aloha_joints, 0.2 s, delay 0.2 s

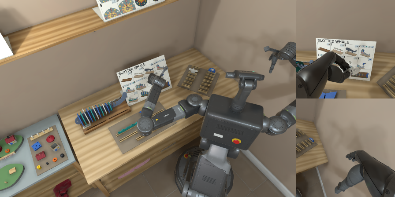R joints 116 38 -58 108 85 -115 65, 406 -156 459, 0 0 -100, 100 0 0, 96, tips 15 -12 123, 21 106 124, 4 106 125, -13 107 122, -28 104 102. L joints 97 141 -78 140 69 -59 90, 235 530 262, 56 -17 -81, -30 -95 -1, 1, tips 15 -37 124, 24 -53 126, 7 -54 125, -10 -42 56, -22 -42 51. Torso joints 263. Base. Camera -738 172 1360, 56 26 -79, 37 -93 -4
[1.689, 2.460, -1.365, 2.442, 1.201, -1.037, 1.568, 0.01, 0.015, -0.037, 0.124, 0.024, -0.053, 0.126, 0.007, -0.054, 0.125, -0.010, -0.042, 0.056, -0.022, -0.042, 0.051, 2.030, 0.670, -1.014, 1.882, 1.490, -2.007, 1.138, 1.00, 0.015, -0.012, 0.123, 0.021, 0.106, 0.124, 0.004, 0.106, 0.125, -0.013, 0.107, 0.122, -0.028, 0.104, 0.102, 0.263, 0.000, 0.000, 0.000]

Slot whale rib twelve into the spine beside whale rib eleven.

[1.751, 2.562, -1.341, 2.311, 1.062, -1.231, 1.697, 0.00, 0.017, -0.052, 0.119, 0.022, -0.045, 0.123, 0.005, -0.047, 0.122, -0.010, -0.042, 0.056, -0.022, -0.041, 0.052, 2.032, 0.669, -1.014, 1.880, 1.489, -2.008, 1.137, 1.00, 0.015, -0.012, 0.123, 0.021, 0.106, 0.124, 0.004, 0.106, 0.125, -0.013, 0.107, 0.122, -0.028, 0.104, 0.102, 0.262, 0.000, 0.000, 0.000]
